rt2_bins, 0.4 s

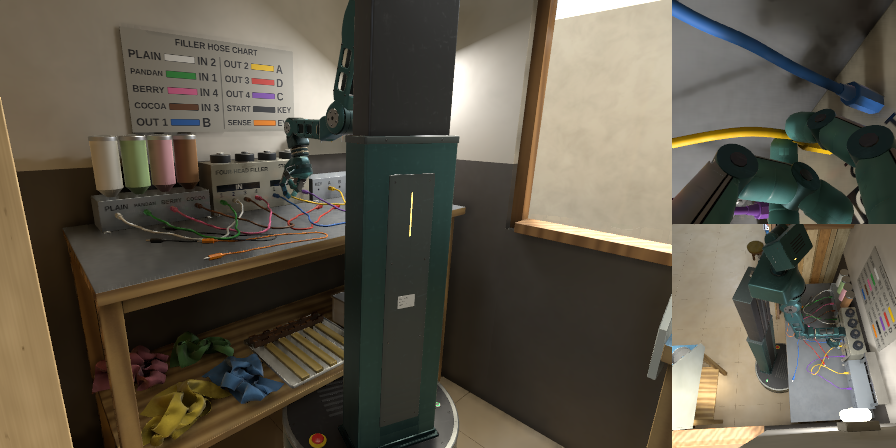R 442 112 47, 40 13 -91, 86 29 42, 17, tips 0 29 106, 9 5 152, -9 5 152. Base. Camera -889 458 298, 90 -35 -25, -36 -93 1

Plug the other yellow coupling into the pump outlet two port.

0 131 131 128 128 126 128 231 128 128 128 128 128 128 128 128 128 128 128 128
